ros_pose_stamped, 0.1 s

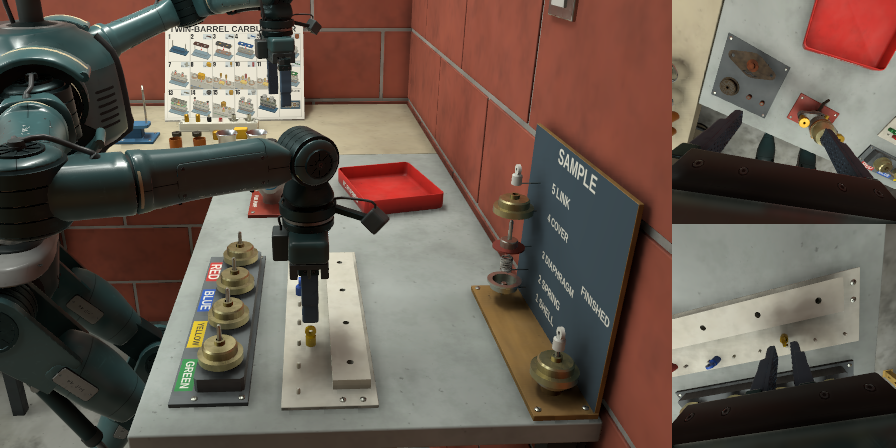R 366 -496 63, 1 1 -100, -25 -97 -1, 19. L 466 120 205, 0 0 -100, 0 -100 0, 110. Base. Camera 186 -1189 504, 27 87 -41, 96 -29 0
right_pose: {position: {x: 0.3658, y: -0.4960, z: 0.0631}, orientation: {x: -0.992, y: 0.127, z: -0.004, w: 0.005}}
right_gripper: {position: 0.0190}
left_pose: {position: {x: 0.4657, y: 0.1199, z: 0.2053}, orientation: {x: -1.000, y: -0.001, z: 0.000, w: 0.000}}
left_gripper: {position: 0.1100}
base: {forward: 0.0000, left: 0.0000, turn_left: 0.000}

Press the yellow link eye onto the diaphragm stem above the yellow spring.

right_pose: {position: {x: 0.3653, y: -0.4961, z: 0.0632}, orientation: {x: -0.992, y: 0.127, z: -0.005, w: 0.006}}
left_pose: {position: {x: 0.4654, y: 0.1198, z: 0.2049}, orientation: {x: -1.000, y: -0.001, z: 0.000, w: 0.000}}
base: {forward: 0.0001, left: 0.0001, turn_left: 0.000}
